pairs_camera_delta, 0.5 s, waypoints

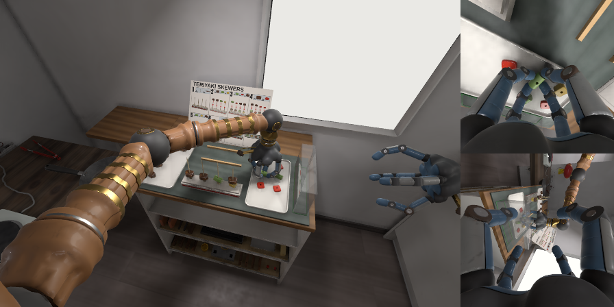R 451 77 630, -92 7 40, -5 -100 6, 112, tips 0 -66 179, 66 0 179, 0 66 178, -66 0 178. L 146 83 946, 0 71 71, -85 -37 38, 32, tips 0 25 180, 19 0 179, 0 -27 180, -19 0 179. Base. Head 7 45. Camera 760, 0 -71 -70

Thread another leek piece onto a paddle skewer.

R: position x=+0 y=+0 z=+0 grip=+1 thumb thumb_x=+0 thumb_y=+0 thumb_z=+0 index index_x=+0 index_y=+0 index_z=+0 middle middle_x=+0 middle_y=+0 middle_z=+0 ring ring_x=+0 ring_y=+0 ring_z=+0 | L: position x=-1 y=-4 z=-4 rotation rx=+0.0 ry=-0.1 rz=+0.2 grip=-16 thumb thumb_x=+0 thumb_y=-11 thumb_z=-6 index index_x=-7 index_y=+0 index_z=-5 middle middle_x=+0 middle_y=+16 middle_z=-8 ring ring_x=+8 ring_y=+0 ring_z=-5 | base forward=+0 left=+0 turn_left=+0.0
